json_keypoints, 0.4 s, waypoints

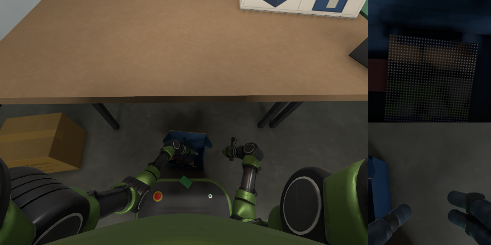R 395 -263 209, 27 -3 -96, -10 -99 0, 40, tips 0 -29 145, 12 28 146, -12 28 146. L 440 -9 85, 19 -4 -98, -12 -99 2, 126, tips 0 81 142, 12 -80 143, -12 -80 143. Base. Head 0 60. Camera 98 -1 1111, 50 0 -87, 0 -100 0
{"right": {"points": [362.5, -259.1, 324.9, 398.3, -233.2, 209.4, 392.1, -292.4, 209.5], "thumb": [0.0, -28.9, 145.4], "index": [11.5, 28.0, 146.3], "middle": [-11.5, 27.5, 146.5]}, "left": {"points": [416.2, -4.7, 202.2, 431.1, -82.0, 85.9, 448.0, 63.1, 83.3], "thumb": [0.0, 81.2, 142.2], "index": [11.5, -80.1, 143.2], "middle": [-11.5, -80.0, 143.5]}, "base": [0.0, 0.0, 0.000], "head": [-0.001, 1.049]}

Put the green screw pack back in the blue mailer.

{"right": {"points": [362.6, -259.0, 324.8, 398.4, -233.3, 209.3, 392.2, -292.2, 209.5], "thumb": [0.0, -29.0, 145.4], "index": [11.5, 28.1, 146.3], "middle": [-11.5, 27.6, 146.4]}, "left": {"points": [335.0, -71.1, 323.4, 357.1, -139.5, 202.7, 378.6, 4.6, 213.3], "thumb": [0.0, 89.2, 136.4], "index": [11.5, -88.0, 137.3], "middle": [-11.5, -88.9, 137.6]}}
